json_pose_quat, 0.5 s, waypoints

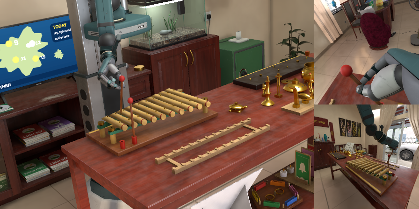R 580 -380 1046, 82 8 -57, -3 -98 -19, 0, tips 16 37 124, 16 55 125, 7 45 65. Base. Camera 1841 -1291 1551, -71 61 -36, 68 73 -10
{"arm": {"position": [0.580, -0.380, 1.046], "rotation": [0.078, -0.883, 0.058, -0.459], "gripper": 0.000, "thumb": [0.016, 0.037, 0.124], "index": [0.016, 0.055, 0.125], "middle": [0.007, 0.045, 0.065]}, "base": [0.000, 0.000, 0.000]}

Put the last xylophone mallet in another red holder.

{"arm": {"position": [0.580, -0.407, 1.006], "rotation": [-0.017, -0.773, 0.029, -0.633], "thumb": [0.017, 0.044, 0.122], "index": [0.017, 0.049, 0.123]}}
